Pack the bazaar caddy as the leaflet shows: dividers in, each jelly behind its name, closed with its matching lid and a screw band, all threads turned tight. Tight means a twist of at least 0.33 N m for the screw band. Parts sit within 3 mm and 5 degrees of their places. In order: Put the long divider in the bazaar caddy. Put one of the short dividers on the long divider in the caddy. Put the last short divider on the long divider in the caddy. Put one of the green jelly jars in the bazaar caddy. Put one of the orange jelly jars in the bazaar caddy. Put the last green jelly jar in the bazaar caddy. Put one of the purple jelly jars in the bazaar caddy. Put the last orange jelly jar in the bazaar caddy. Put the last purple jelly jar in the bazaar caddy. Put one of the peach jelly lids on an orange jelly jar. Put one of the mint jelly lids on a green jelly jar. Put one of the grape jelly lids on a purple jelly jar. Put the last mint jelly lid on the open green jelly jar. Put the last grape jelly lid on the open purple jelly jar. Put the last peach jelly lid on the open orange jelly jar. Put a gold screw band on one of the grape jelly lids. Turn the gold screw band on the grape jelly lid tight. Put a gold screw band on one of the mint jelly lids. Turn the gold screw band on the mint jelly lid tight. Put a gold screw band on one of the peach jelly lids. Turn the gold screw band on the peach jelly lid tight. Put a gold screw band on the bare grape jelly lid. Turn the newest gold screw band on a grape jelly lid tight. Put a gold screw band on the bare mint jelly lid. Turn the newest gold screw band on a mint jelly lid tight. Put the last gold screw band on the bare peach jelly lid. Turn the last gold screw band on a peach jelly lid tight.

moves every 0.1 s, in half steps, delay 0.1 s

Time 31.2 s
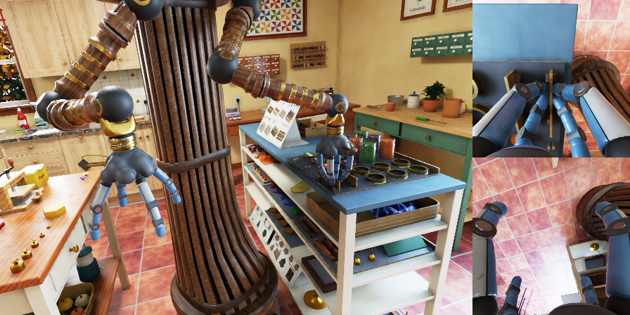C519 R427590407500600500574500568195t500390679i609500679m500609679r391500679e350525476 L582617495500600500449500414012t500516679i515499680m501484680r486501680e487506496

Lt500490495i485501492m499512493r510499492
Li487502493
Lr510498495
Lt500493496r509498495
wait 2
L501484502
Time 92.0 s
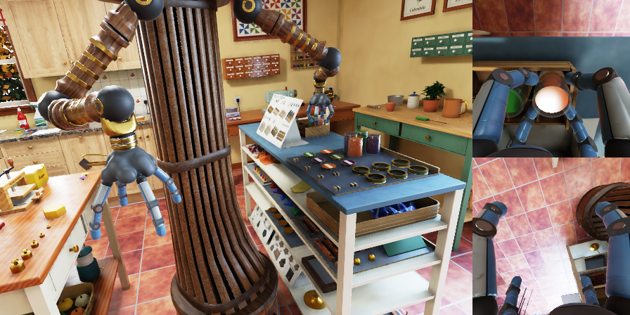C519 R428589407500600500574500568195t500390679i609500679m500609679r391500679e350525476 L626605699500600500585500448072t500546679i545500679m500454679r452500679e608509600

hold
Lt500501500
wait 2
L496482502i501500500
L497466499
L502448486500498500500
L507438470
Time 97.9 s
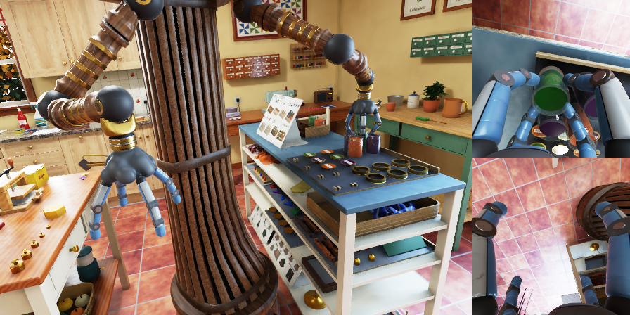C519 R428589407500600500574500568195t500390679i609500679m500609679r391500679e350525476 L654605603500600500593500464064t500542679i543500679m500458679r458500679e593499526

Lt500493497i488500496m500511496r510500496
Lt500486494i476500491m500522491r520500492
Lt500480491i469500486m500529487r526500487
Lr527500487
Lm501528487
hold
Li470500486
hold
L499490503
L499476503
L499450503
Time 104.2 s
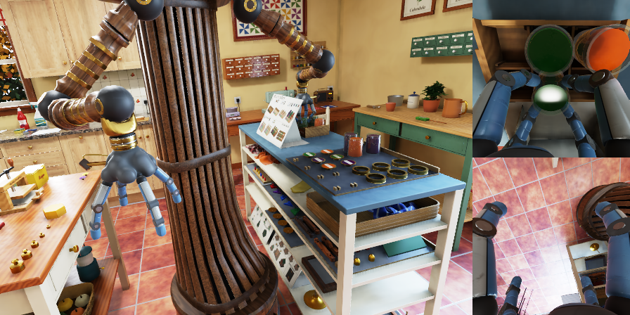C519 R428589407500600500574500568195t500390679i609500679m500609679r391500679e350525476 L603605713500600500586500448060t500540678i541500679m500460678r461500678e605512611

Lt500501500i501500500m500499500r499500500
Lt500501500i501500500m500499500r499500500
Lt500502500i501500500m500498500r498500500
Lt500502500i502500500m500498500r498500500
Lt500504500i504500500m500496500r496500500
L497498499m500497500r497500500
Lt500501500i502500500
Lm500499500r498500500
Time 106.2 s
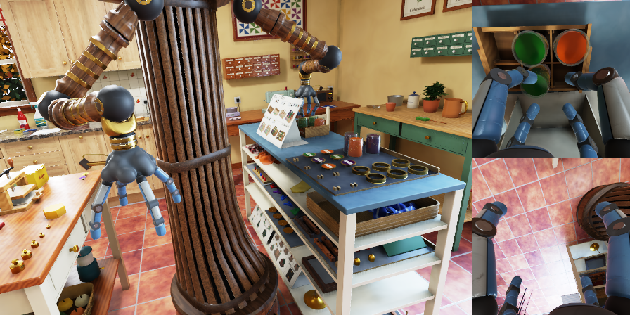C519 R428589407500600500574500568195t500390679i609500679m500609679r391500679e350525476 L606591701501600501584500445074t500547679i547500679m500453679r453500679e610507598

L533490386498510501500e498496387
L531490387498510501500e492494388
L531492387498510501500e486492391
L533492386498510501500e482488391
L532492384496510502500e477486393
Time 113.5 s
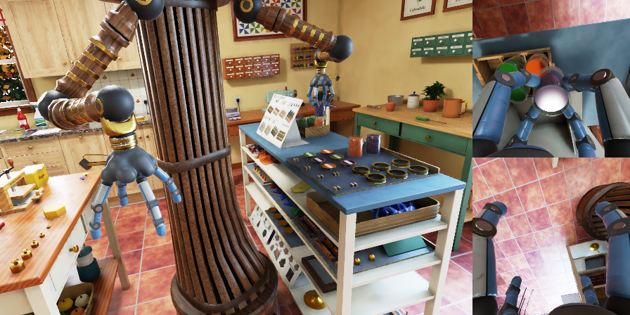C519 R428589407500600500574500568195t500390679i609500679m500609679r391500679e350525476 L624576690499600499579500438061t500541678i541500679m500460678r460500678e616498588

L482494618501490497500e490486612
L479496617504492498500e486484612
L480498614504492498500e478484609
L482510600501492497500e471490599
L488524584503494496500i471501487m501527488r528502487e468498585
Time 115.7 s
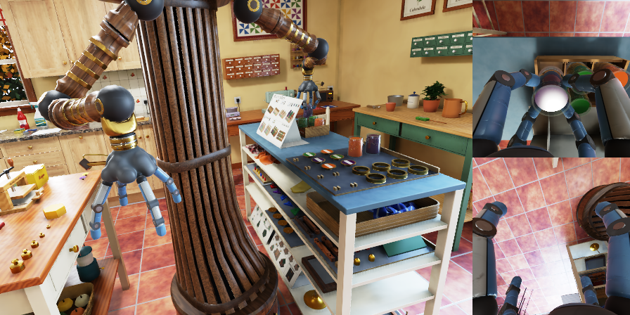C519 R428589407500600500574500568195t500390679i609500679m500609679r391500679e350525476 L617588737500600500586500448061t500541678i541500679m500460678r460500678e605496635

L496512500
L495528498
L495540498
L496548500
L497546499
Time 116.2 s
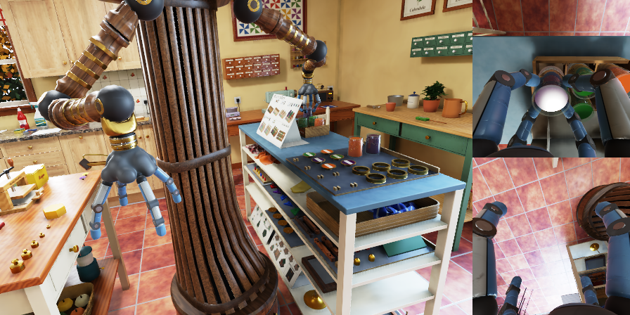C519 R428589407500600500574500568195t500390679i609500679m500609679r391500679e350525476 L617594736500600500586500448061t500541678i541500679m500460678r460500678e602499636

L497536499
L496526500
L497514499e497500508
L497506499
hold
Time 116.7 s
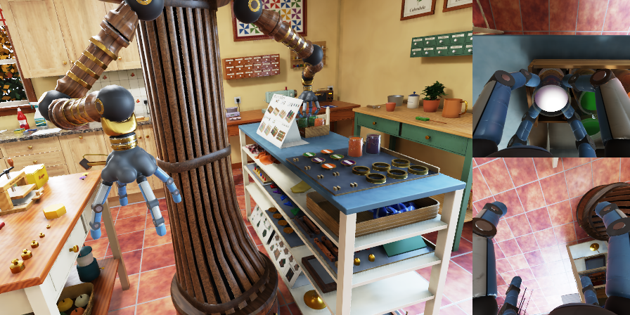C519 R428589407500600500574500568195t500390679i609500679m500609679r391500679e350525476 L616605736500600500586500448061t500541678i541500679m500460678r460500678e599503639

Li471502487
hold
hold
L498500501t500490497i485501495m500514495r515501495
Lt500499500i499500500m500501500r501500500
L497498499t500501500i501500500m500499500r499500500
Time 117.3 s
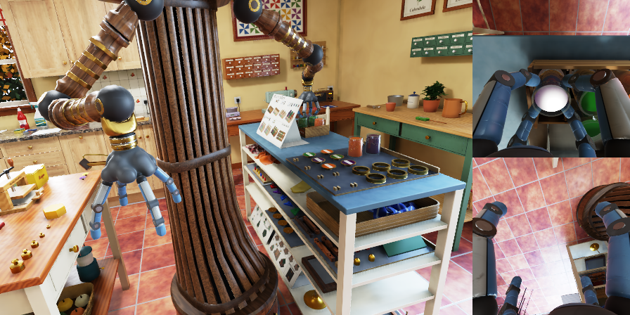C519 R428589407500600500574500568195t500390679i609500679m500609679r391500679e350525476 L617605737500600500586500448062t500542678i541500679m500460678r460500678e599503639

Lt500501500i501500500m500499500r499500500
Lt500502499i501500499m500499499r498500499
Lt500502500i502500500m500498500r498500500
Lt500503500i502500500m500497500r497500500
Lt500501500i502500500m500498500r498500500
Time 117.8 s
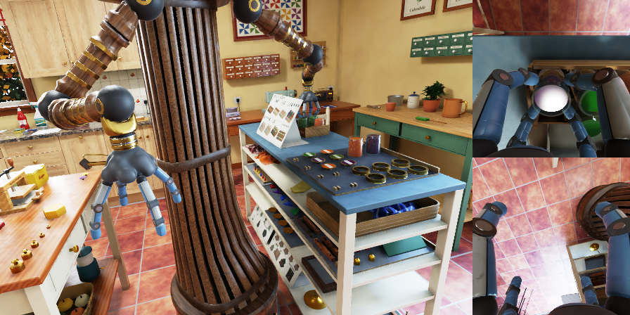C519 R428589407500600500574500568195t500390679i609500679m500609679r391500679e350525476 L617605737500600500586500448069t500546679i545500679m500457678r456500678e599503639

Li502500500m500497500r498500500
Lr498500500
hold
Lt500501500
hold
L497496499
hold
L497488499m500499500r499500500
L497474499
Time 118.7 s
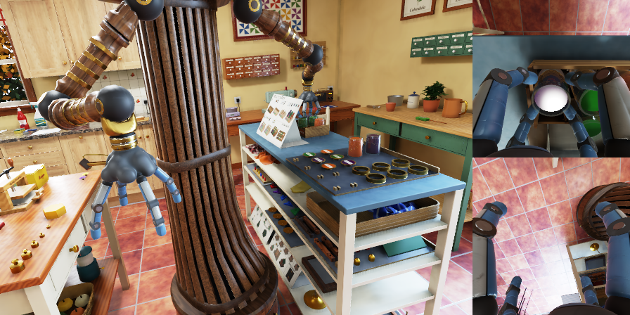C519 R428589407500600500574500568195t500390679i609500679m500609679r391500679e350525476 L616605736500600500586500448073t500547678i547500679m500454678r454500678e599503639

L500456491
L499440476
L501442448
L507456419e544494412
L512474394e541500393
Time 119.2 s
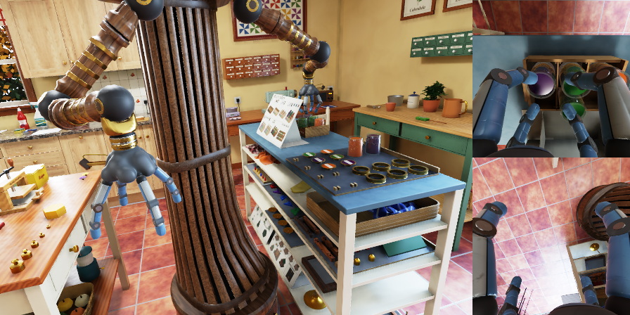C519 R428589407500600500574500568195t500390679i609500679m500609679r391500679e350525476 L617592728501600501586500448074t500547678i547500679m500453679r453500679e605500629

L513486378
L512492374
L512492374
L510494375e508502380
L509494373e502496381
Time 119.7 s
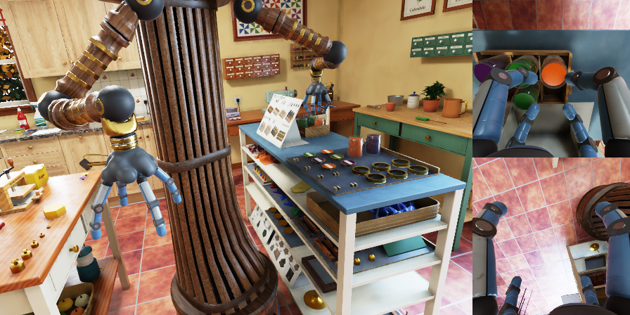C519 R428589407500600500574500568195t500390679i609500679m500609679r391500679e350525476 L622589695501600502586500448074t500547678i547500679m500453679r453500679e613503595

L511494372e495494380
L513494371e488492381
L513494373e481490384
L513494373e475486385
L512494374e470482388
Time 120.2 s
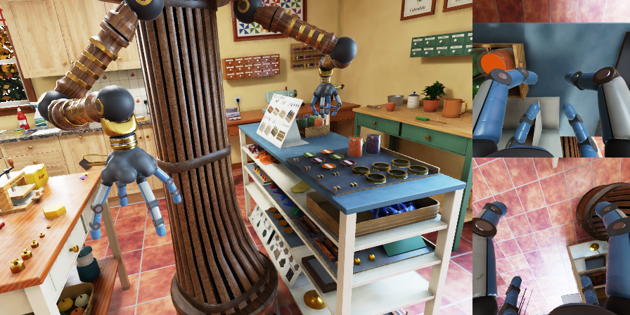C519 R428589407500600500574500568195t500390679i609500679m500609679r391500679e350525476 L625587660501600501586500448074t500547678i547500679m500453679r453500679e610501561

L512494374e464478391
L513492373
L513494373
L514494375
L513494376
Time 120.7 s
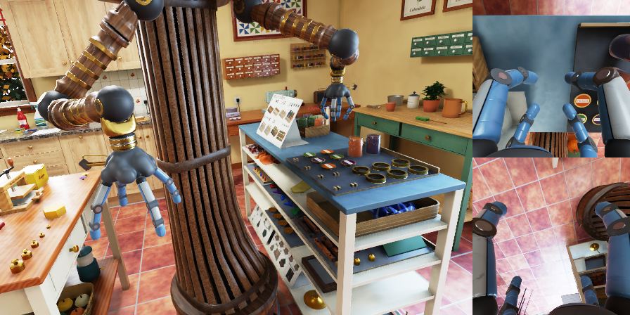C519 R428589407500600500574500568195t500390679i609500679m500609679r391500679e350525476 L629585624500600501586500448074t500547678i547500679m500453679r453500679e599495530

L513494376e444460414
L513492378
L514494379
L513498382
L513504400
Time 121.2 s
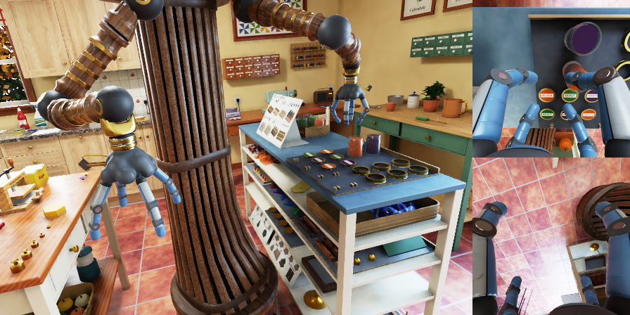C519 R427590407500600500574500568195t500390679i609500679m500609679r391500679e350525476 L633583590500600501586500448074t500547678i547500679m500453679r453500679e582486506

L509516427
L506524457
L503524483
L503516501
L502508504
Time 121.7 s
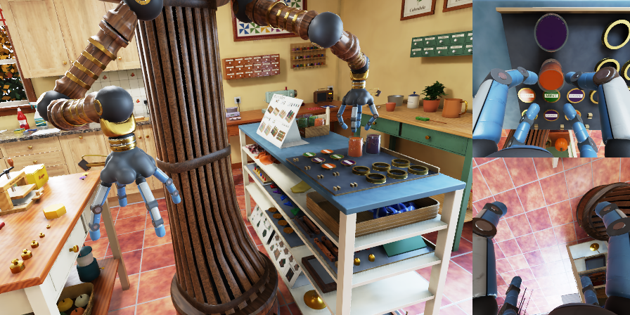C519 R427590407500600500574500568195t500390679i609500679m500609679r391500679e350525477 L634588575500600501586501448074t500547678i547500679m500453679r453500679e572484499

hold
hold
hold
hold
hold
L502500508
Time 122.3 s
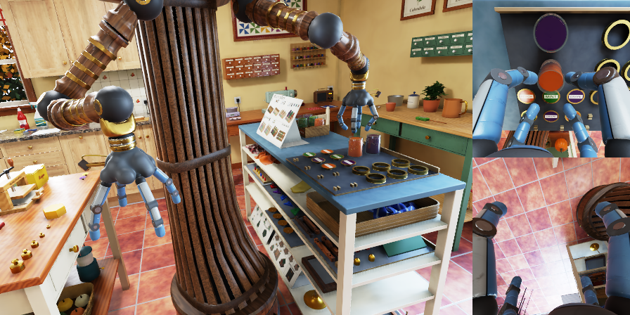C519 R427590407500600500574500568195t500390679i609500679m500609679r391500679e350525477 L635589575500600500586500448074t500547678i547500679m500453679r453500679e572485499

L502502508
hold
hold
L501508502
L501520502
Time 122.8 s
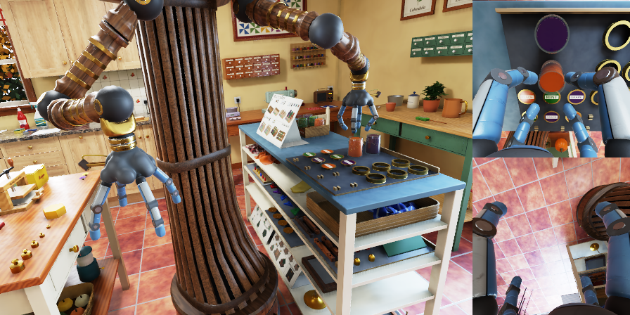C519 R427589407500600500574500568195t500390679i609500679m500609679r391500679e350525477 L635589575500600500586500448074t500547678i547500679m500453679r453500679e573485499

L502540504e504516509
L502554504
L501554502
L499546503
L497532504
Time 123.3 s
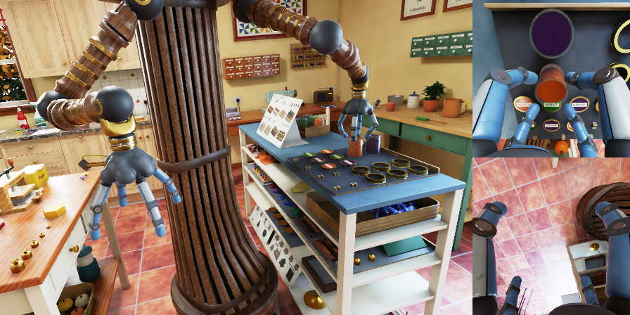C519 R427589407500600500574500568195t500390679i609500679m500609679r391500679e350525476 L635600575500600500586501448074t500547678i547500679m500453679r453500679e573490502

L499518503
hold
hold
hold
Lt500495500i495500500m500505500r505500500
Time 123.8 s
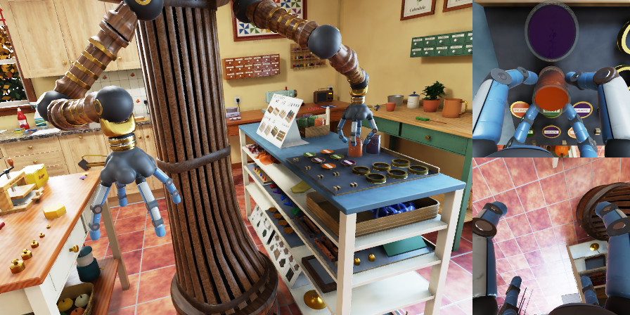C519 R427590407500600500574500568195t500390679i609500679m500609679r391500679e350525476 L635605575500600500586500448074t500547678i547500679m500453679r453500679e573493503

Lt500490500m500510500r510500500
Lt500496500i495500500m500505500r504500500
Lt500502500i495500500m500505500
Lt500495498i494500498m500506498r506501498
Lt500486496i484500494m500517494r518500494
Lt500479492i474500488m500526488r528500488
Lt500478491i471500487m500529487r530500487
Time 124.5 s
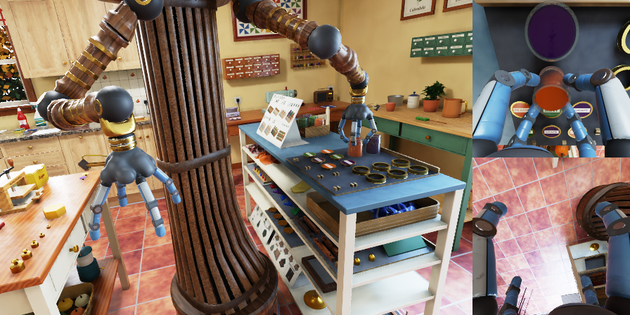C519 R427590407500600500574500568195t500390679i609500679m500609679r391500679e350525476 L635605575500600500586500448062t500541679i541500679m500459679r459500679e573493503

hold
Lr529501487
Lm500528487
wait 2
L499486503
L500470504
L498450514
L494438529
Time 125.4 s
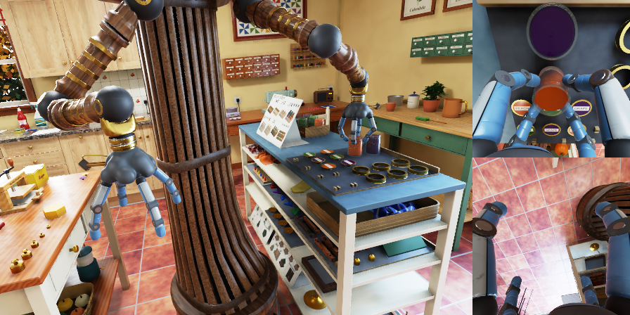C519 R427589407500600500574500568195t500390679i609500679m500609679r391500679e350525476 L635602575500600500586500448061t500541679i540500679m500460678r460499678e573492502

L486444558e528482511
L481458585e540496527
L478474604e548512543
L476484614e551522555
L473488618e551528564
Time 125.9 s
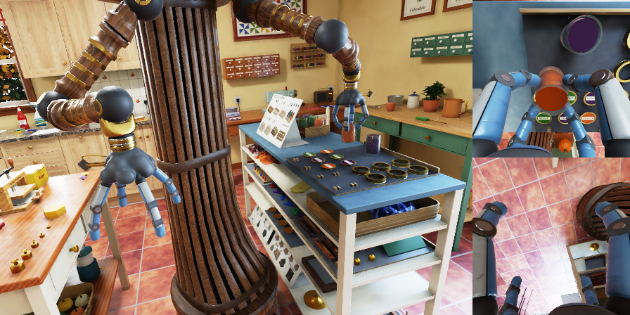C519 R427590407500600500574500568195t500390679i609500679m500609679r391500679e350525477 L631590593500600500586500448061t500541679i540500679m500460678r460499678e581490507

L471488617500500500500e551528568
L471488617e551526573
L472488616e548528579
L472488616i472501487m499528487r529502487e546526584
L471488617e543524588
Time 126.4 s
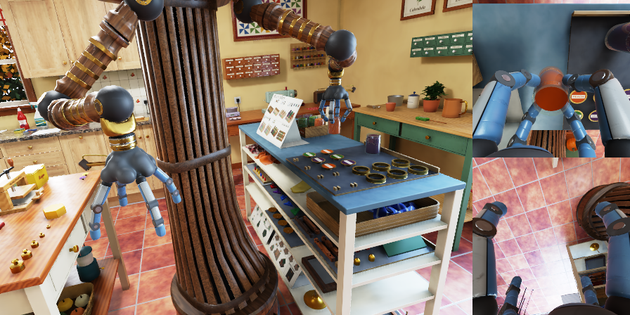C519 R427589407500600500574500568195t500390679i609500679m500609679r391500679e350525476 L624587625500600500585500448061t500541679i540500679m500460678r460499678e596498527

L471488617e541522593
L471488617e536520596
L470488615e533514600
L471486614
L471486614
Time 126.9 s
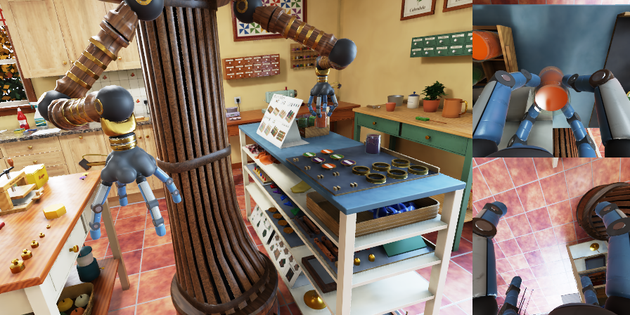C519 R428589407500600500574500568195t500390679i609500679m500609679r391500679e350525476 L616584657500600500585500448061t500541679i540500678m500460678r460500678e607503555

L470486615
L471490610
L475496599e507500592
L479508575e503500570
L486516549
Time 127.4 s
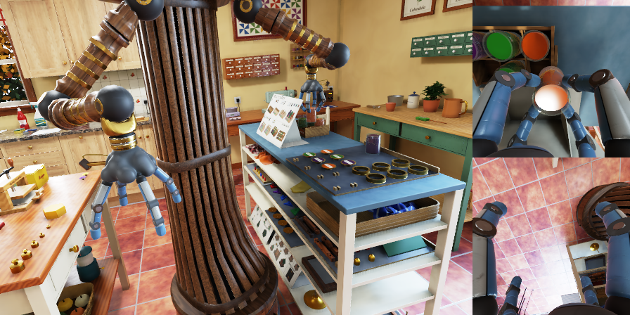C519 R428589407500600500574500568195t500390679i609500679m500609679r391500679e350525476 L609583687499600499585500448061t500541679i540500678m500460678r460500678e611505584

L494518523
L498512505
L497504499
hold
L496496500
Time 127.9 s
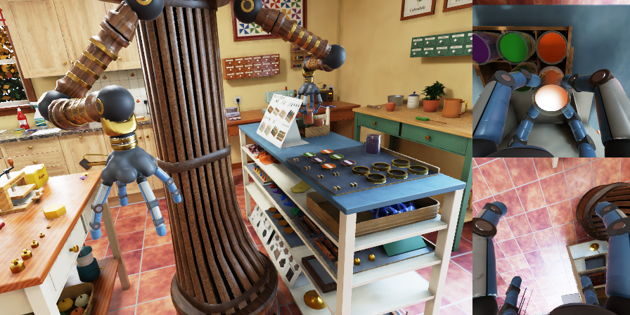C519 R428589407500600500574500568195t500390679i609500679m500609679r391500679e350525476 L608587694500600500585500448061t500541679i540500678m500460678r460500678e610507591

Li473502487
hold
hold
hold
L496494497
hold
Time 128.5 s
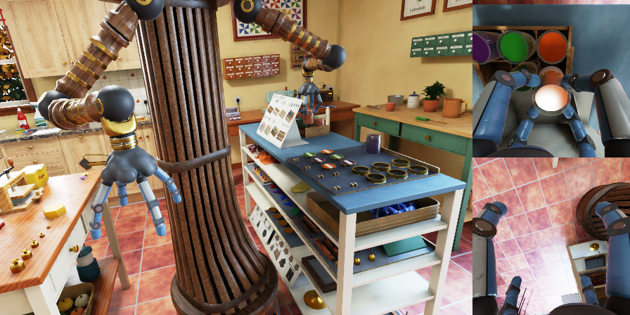C519 R428589407500600500574500568195t500390679i609500679m500609679r391500679e350525476 L607587694500600500585500448061t500541679i540500678m500460678r459500678e610507591

hold
hold
L496504500
L496514500
L497528499
